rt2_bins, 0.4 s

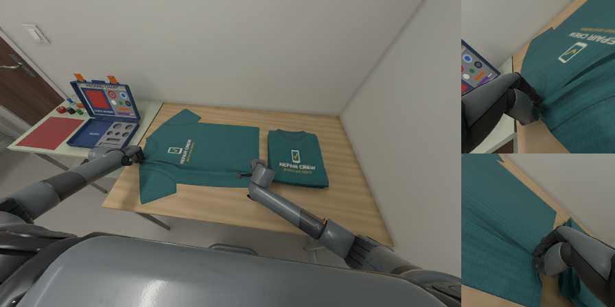R 510 -63 819, 3 0 -100, 100 -1 2, 0, tips 18 44 120, 25 59 125, 6 59 126, -13 52 121. L 518 546 818, 3 0 -100, -100 1 -3, 2, tips 16 -33 124, 24 -51 125, 6 -52 125, -13 -48 121. Base. Head 7 54. Camera 120 8 1520, 58 7 -81, 12 -99 0

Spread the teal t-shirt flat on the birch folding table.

0 131 127 139 128 128 128 255 128 128 128 128 128 128 128 128 128 128 128 128 132 128 139 128 128 128 255 128 128 128 128 128 128 128 128 128 128 128 128 128 128 128 128 128
